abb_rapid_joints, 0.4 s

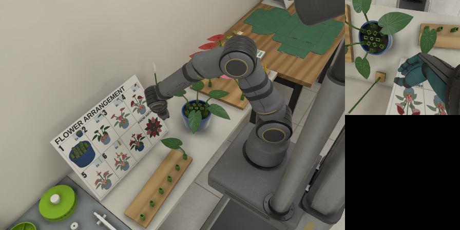R joints -25 22 -2 111 -38 45 -93, 484 45 181, 67 -60 -44, -41 19 -89, 17, tips 13 24 104, 17 54 105, 3 55 105. Torso joints 576. Base. Camera -72 602 980, 45 -50 -74, -79 -61 -7
MoveAbsJ [-24.6,22.3,-2.1,111.3,-37.9,44.9,-93.4], vmax, fine, tool0;
g_MoveTo 17.5;
Set_thumb [12.7,24.4,104.1];
Set_index [17.4,54.1,105.3];
Set_middle [3.3,54.8,105.1];
Set_torso [575.9];
Set_base [0.0,0.0,0.0];

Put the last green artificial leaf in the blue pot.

MoveAbsJ [-35.9,41.8,-1.3,88.1,-29.2,74.1,-70.0], vmax, fine, tool0;
Set_thumb [12.7,24.7,104.1];
Set_index [17.4,53.8,105.2];
Set_middle [3.5,55.0,105.1];
Set_base [0.2,0.0,0.0];
